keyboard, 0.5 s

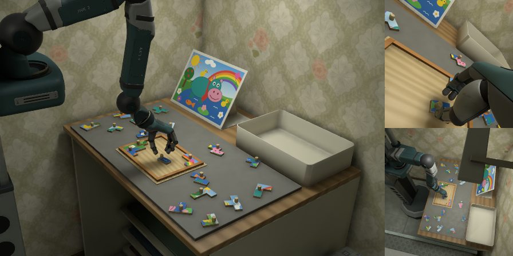R -92 791 1380, 0 100 2, 93 0 37, 26, tips 15 26 125, 21 67 126, 4 68 125. Camera 850, 1 45 89, 100 -2 0

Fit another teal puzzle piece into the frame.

> d1 f10 w1 k2 q4 l1 x12 thumb 0 6 0 index 0 -6 0 middle 0 -5 0
